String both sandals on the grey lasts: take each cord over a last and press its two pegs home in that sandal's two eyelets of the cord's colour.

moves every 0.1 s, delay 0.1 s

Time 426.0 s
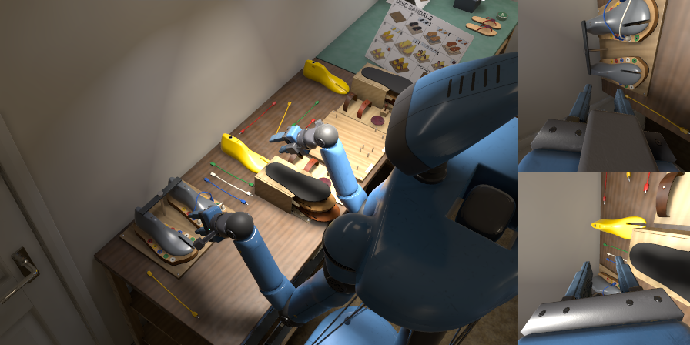C548 R520811560436561547562577484043e593841506 L456812476438561550533578446044e530841420

R506500506503499501500 L501498496500500504500
R503501503502500501500 L500499498500500502500
hold
R501501501
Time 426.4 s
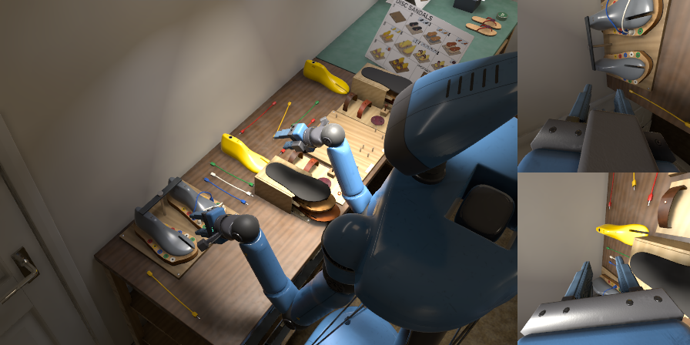C548 R522810562434558548560579488043e597842506 L457810474435558549529579446044e533842418

hold
hold
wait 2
B500498500
B500489501
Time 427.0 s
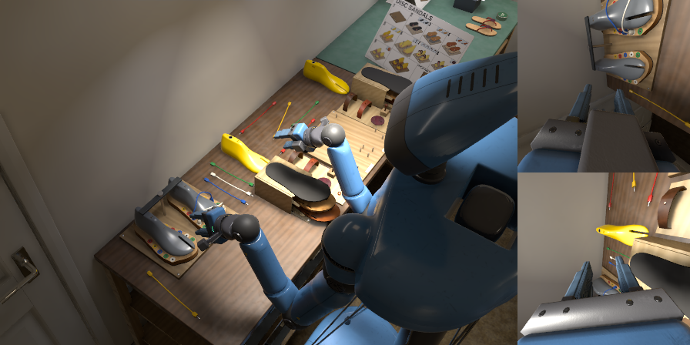C548 R522810563434557549560579488043e598842506 L457810474435558549529579446044e533842418

B500475502
B499464502
B499460502
B499465502
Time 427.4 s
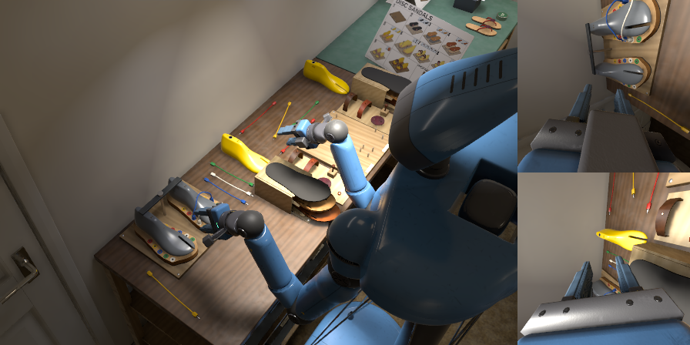C548 R526810569434557549560579488043e603842513 L461811480435558549530579446044e538842425

B500478501
hold
hold
hold
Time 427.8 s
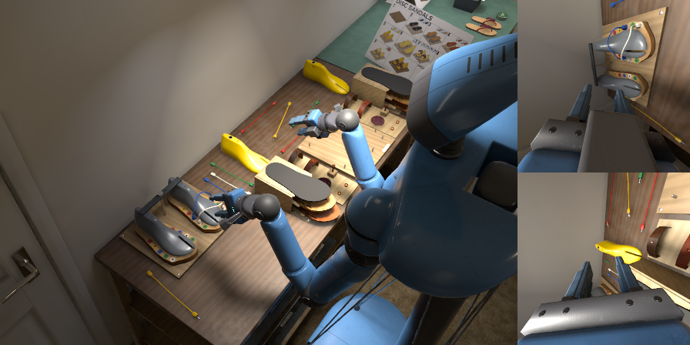C548 R535811579434557548560579488043e609842522 L470810491434558548529579446044e545842434

L500501499
hold
hold
hold
